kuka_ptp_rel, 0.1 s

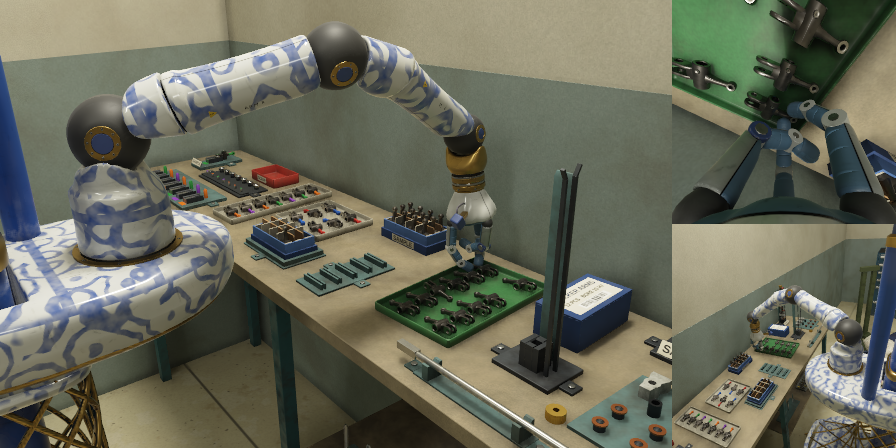R joints 27 70 29 64 -44 53 -78, 652 -156 19, 5 -13 -99, 2 99 -13, 21, tips 0 29 103, 11 6 146, -12 7 146. Torso joints 523. Base. Camera -178 -898 539, 53 77 -37, 81 -58 -4

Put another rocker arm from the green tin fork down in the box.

PTP_REL {A1 0.03, A2 -0.10, A3 -0.01, A4 0.17, A5 -0.02, A6 -0.07, A7 0.07}
GRIP(0.0)
SET_thumb({thumb_x 0.0, thumb_y -0.8, thumb_z -1.2})
